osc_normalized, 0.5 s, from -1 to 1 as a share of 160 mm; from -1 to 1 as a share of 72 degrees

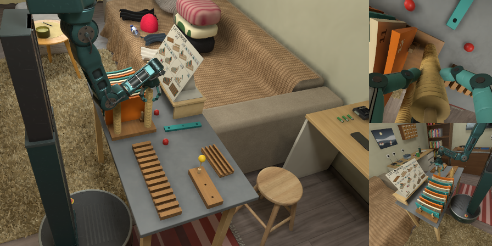R 394 209 986, -1 -1 -100, -1 -100 1, 32, tips 0 -25 151, 21 12 151, -20 12 151. Base. Camera 27 -1074 2014, 31 68 -66, 94 -32 11

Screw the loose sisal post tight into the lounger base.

[-0.001, 0.000, -0.001, 0.001, -0.002, -0.448, 0.54, 0.000, -0.145, 0.067, 0.186, 0.107, 0.115, -0.181, 0.105, 0.113, 0.000, 0.000, 0.000]
